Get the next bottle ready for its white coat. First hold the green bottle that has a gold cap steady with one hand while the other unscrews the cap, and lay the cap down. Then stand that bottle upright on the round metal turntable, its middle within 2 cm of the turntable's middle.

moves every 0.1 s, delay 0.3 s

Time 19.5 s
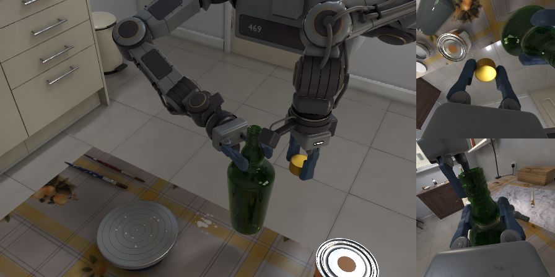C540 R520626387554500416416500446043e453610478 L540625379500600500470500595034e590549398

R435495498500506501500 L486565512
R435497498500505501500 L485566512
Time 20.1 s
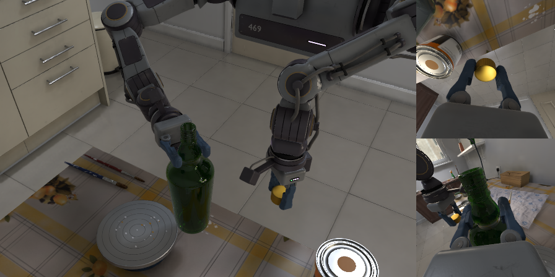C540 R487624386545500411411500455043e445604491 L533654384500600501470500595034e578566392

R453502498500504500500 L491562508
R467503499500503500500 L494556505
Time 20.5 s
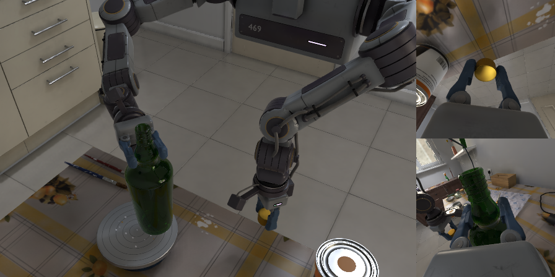C540 R470624386541500409409500459043e444603493 L530673388500600501469499595034e571577392

L499532500
L499523499
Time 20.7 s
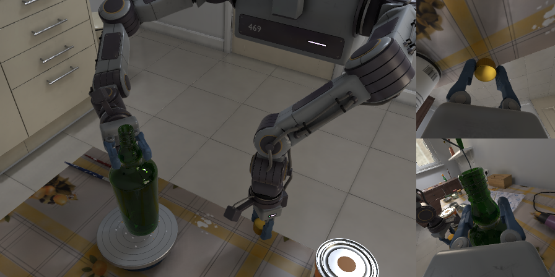C540 R462625385539500408408500461043e444603493 L528685389500600501469499595034e567588394

L499515499
L500508499
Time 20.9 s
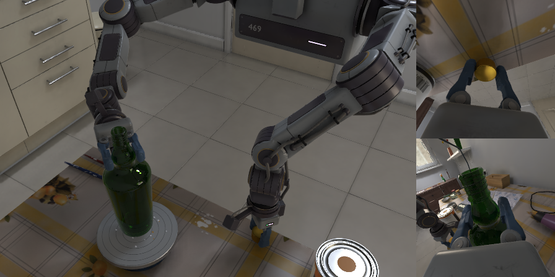C540 R461626385538500407407500462043e445604493 L528691389500600501469499595034e566592395

hold
hold
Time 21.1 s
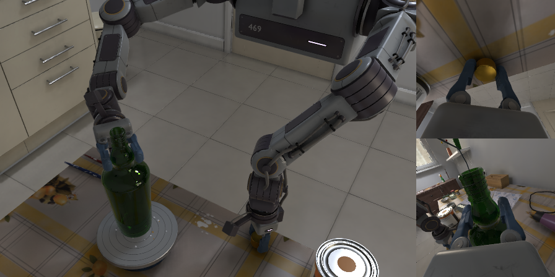C540 R460626385537500407407500463043e445604493 L528695389500600500470500595034e565595396

R499499500
hold
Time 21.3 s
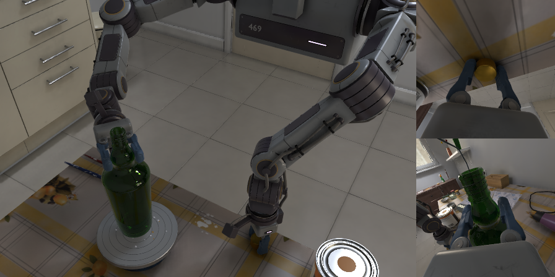C540 R461626385537500407407500463043e445604493 L528695389500600501470499595034e565595396

hold
hold
L500506499500499500538
L500505499
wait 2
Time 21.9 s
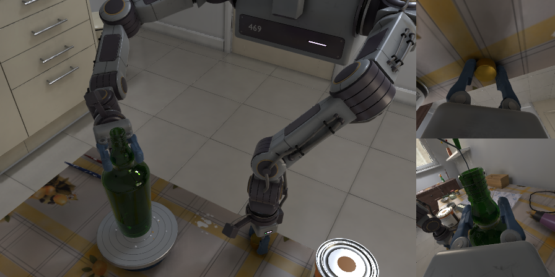C540 R460626385537500407407500463043e445604493 L528695389499600501470499595034e565595396

hold
hold
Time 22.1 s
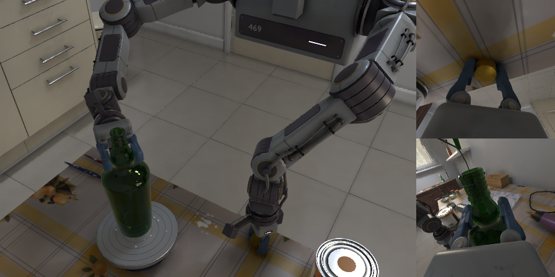C540 R460626385537500407407500463043e445604493 L528695389500600501469499595038e565595396

hold
hold
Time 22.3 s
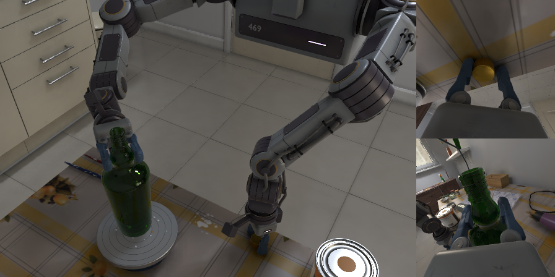C540 R460626386537500407407500463043e445604493 L527695391500600501469499595048e565595396

hold
L500501500
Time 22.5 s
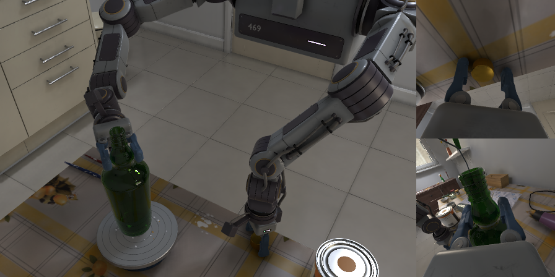C540 R460626386537500407407500463043e445604493 L527696391500600501469499595063e565595396

L500500500
R500502499 L500494500
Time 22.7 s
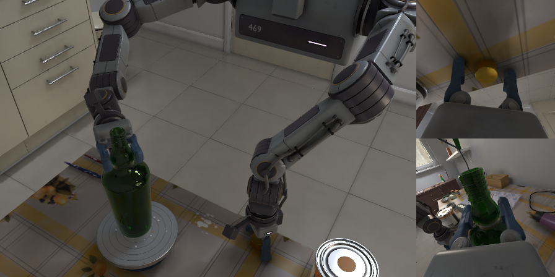C540 R460626385538500407407500462043e445604493 L528696389500600500469500595072e565595396

R500505499 L500484500
R500508500 L500466499
R500510500 L500449499
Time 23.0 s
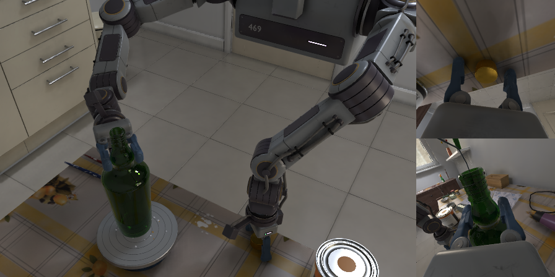C540 R460626385537500407407500463043e445604493 L528696389500600500469500595072e565595396

R499510500 L499438499
R500509500 L499435500
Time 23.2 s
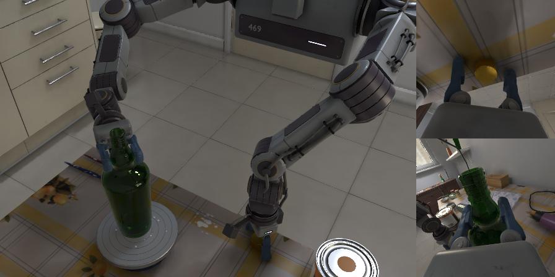C540 R460627385538500407407500462043e445604493 L528695389500600500469500595072e566594395

R500507499 L500445500
R500504499 L500459500
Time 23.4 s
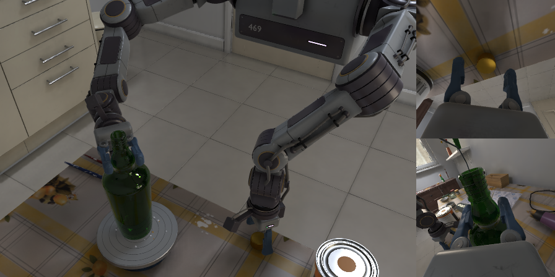C540 R460629385538500407407500462043e445605493 L528685389499600500469500595072e569585393

R499502499 L500477500
hold
